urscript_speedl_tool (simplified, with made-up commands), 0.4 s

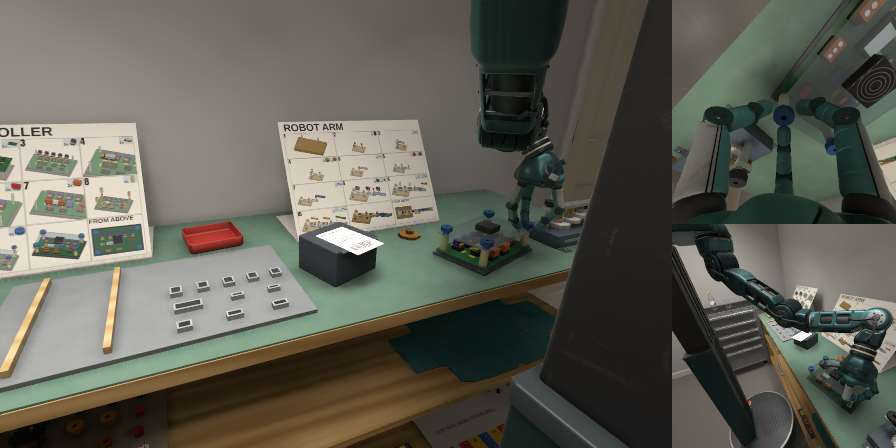R 451 292 796, 0 100 0, -73 0 69, 33, tips 0 -25 152, 22 13 152, -21 12 152. Base. Camera 365, 1 36 93, 100 -3 0

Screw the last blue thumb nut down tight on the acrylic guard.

speedl(in_tool([0.002, -0.005, -0.078, 0.00, 0.00, 0.00]), a=5)
rq_move(197)
set_thumb([0.000, 0.000, 0.000])
set_index([0.000, 0.000, 0.000])
set_middle([0.000, 0.000, 0.000])
set_base([0.000, 0.000, 0.000])
